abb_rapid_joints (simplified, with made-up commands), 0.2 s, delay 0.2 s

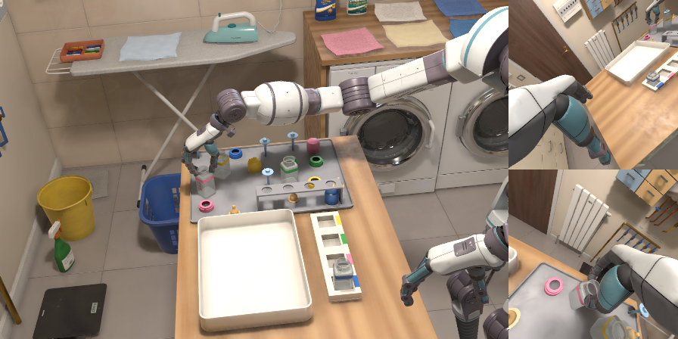R joints 51 43 -19 69 34 -68 21, 824 -592 108, 0 1 -100, 93 -37 -1, 32, tips 22 31 153, 34 83 155, 9 85 155. L joints 59 72 -34 118 81 -73 9, 599 353 352, 1 0 -100, -87 50 0, 119, tips 21 14 152, 30 -130 154, 6 -130 154. Torso joints 551. Base. Camera 1194 942 1268, -27 -75 -60, -92 38 -6
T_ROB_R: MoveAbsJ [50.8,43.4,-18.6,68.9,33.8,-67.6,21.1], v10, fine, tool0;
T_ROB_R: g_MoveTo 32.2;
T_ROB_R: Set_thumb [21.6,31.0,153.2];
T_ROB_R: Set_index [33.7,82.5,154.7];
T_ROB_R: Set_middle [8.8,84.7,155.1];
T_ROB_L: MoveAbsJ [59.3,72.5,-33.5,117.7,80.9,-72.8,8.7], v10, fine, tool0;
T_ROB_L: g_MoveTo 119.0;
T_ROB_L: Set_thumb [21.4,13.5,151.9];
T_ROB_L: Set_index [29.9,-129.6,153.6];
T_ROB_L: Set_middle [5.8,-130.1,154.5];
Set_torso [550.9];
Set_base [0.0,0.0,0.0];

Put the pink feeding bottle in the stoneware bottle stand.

T_ROB_R: MoveAbsJ [52.4,44.1,-18.2,70.5,34.3,-70.5,21.1], v80, fine, tool0;
T_ROB_R: g_MoveTo 16.9;
T_ROB_R: Set_thumb [22.6,44.0,150.2];
T_ROB_R: Set_index [33.1,76.8,153.1];
T_ROB_R: Set_middle [8.7,76.2,152.0];
Set_base [0.0,0.1,0.0];
